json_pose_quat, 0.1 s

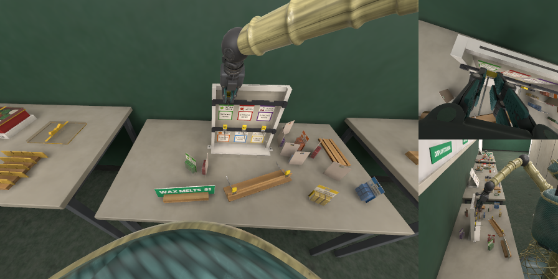R 664 305 360, 36 21 -91, 51 -86 0, 19. Base. Head 33 45. Camera 118 44 693, 59 39 -71, 55 -84 0
{"arm": {"position": [0.664, 0.305, 0.360], "rotation": [0.057, -0.942, -0.260, -0.206], "gripper": 0.019}, "base": [0.000, 0.000, 0.000], "head": [0.581, 0.783]}

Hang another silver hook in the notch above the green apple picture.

{"arm": {"position": [0.668, 0.307, 0.356], "rotation": [0.058, -0.941, -0.260, -0.210], "gripper": 0.012}}
